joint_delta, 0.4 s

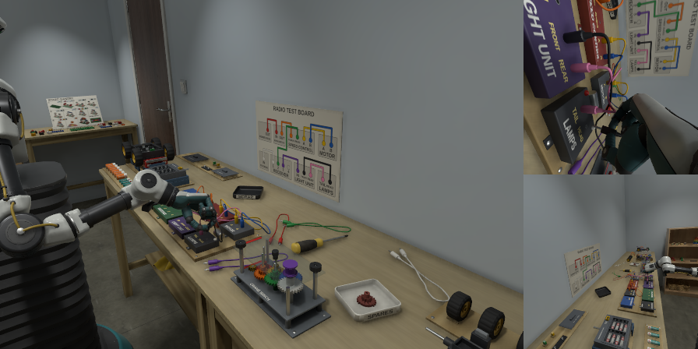R joints -3 33 108 -3 -54 -11, 472 -469 72, 23 -66 -71, 96 28 6, 0, tips 16 35 107, 18 56 108, 7 45 63, -10 43 56, -22 42 50. Torso joints 341. Base. Camera 78 -1322 533, 53 79 -31, 82 -57 -3

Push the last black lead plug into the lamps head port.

R491484478464540503499t503513493i503487493m500500500r500501499l500500500 B500500500
